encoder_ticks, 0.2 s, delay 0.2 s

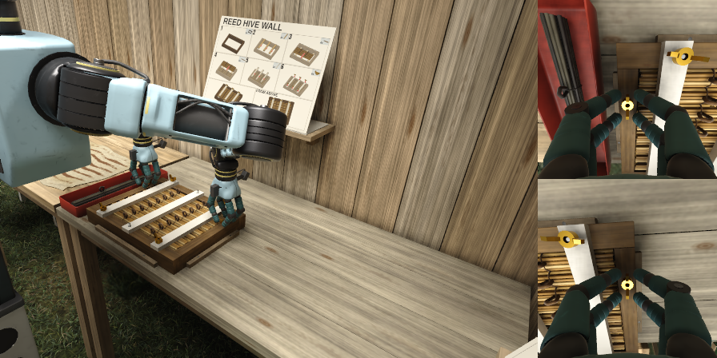R joints 75 42 -106 97 -106 66 -28, 446 -175 65, 0 0 -100, -4 -100 0, 15, tips 19 -15 131, 19 16 131, -19 16 130, -19 -16 131. L joints 78 42 -111 99 -104 64 -28, 440 178 65, 0 0 -100, 1 -100 0, 15, tips 19 16 131, 19 -15 131, -19 -15 131, -19 15 131. Torso joints 814. Base. Camera -219 -768 633, 74 50 -44, 59 -81 7
2902,2529,840,3157,843,2796,1734,15,19,-15,131,19,16,131,-19,16,130,-19,-16,131,2941,2529,787,3173,860,2772,1729,15,19,16,131,19,-15,131,-19,-15,131,-19,15,131,814,0,0,2048

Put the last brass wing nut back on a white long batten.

2902,2529,840,3157,842,2795,1735,6,19,-11,131,19,11,131,-19,13,130,-19,-12,131,2940,2528,787,3171,860,2771,1729,4,19,10,131,19,-10,131,-19,-10,131,-19,9,131,814,0,0,2048
